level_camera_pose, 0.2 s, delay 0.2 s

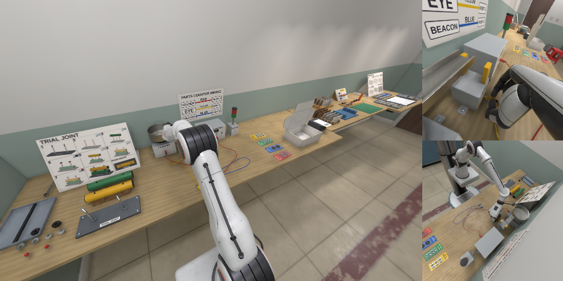R -151 669 798, -16 94 31, 89 0 45, 0, tips 24 52 154, 26 80 156, 9 64 89, -14 62 79, -31 59 72. Base. Camera 707, 0 61 80, 100 0 0
R462667449484594531589500545000t500500500i500500500m500500500r500500500l500500500 B500500500

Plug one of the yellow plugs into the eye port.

R462667451484594531589500545000t500504498i501495497m500499501l501500500
